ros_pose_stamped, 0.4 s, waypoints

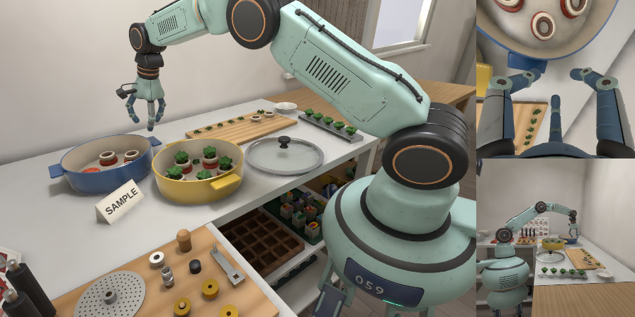R 14 -721 114, 4 -28 -96, -48 -85 23, 54, tips 0 -35 147, 30 17 147, -30 18 147. Base. Camera 481 -28 395, -71 -52 -48, -57 82 -4
pose: {position: {x: 0.0136, y: -0.7210, z: 0.1137}, orientation: {x: 0.959, y: -0.243, z: 0.053, w: 0.134}}
gripper: {position: 0.0543}
thumb: {thumb_x: 0.0000, thumb_y: -0.0353, thumb_z: 0.1466}
index: {index_x: 0.0303, index_y: 0.0174, index_z: 0.1470}
middle: {middle_x: -0.0305, middle_y: 0.0176, middle_z: 0.1468}
base: {forward: 0.0000, left: 0.0000, turn_left: 0.000}

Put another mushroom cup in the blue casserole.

pose: {position: {x: -0.1227, y: -0.6589, z: 0.1140}, orientation: {x: 0.973, y: -0.216, z: 0.027, w: 0.083}}
gripper: {position: 0.0542}
thumb: {thumb_x: 0.0000, thumb_y: -0.0351, thumb_z: 0.1466}
index: {index_x: 0.0305, index_y: 0.0174, index_z: 0.1470}
middle: {middle_x: -0.0306, middle_y: 0.0176, middle_z: 0.1467}
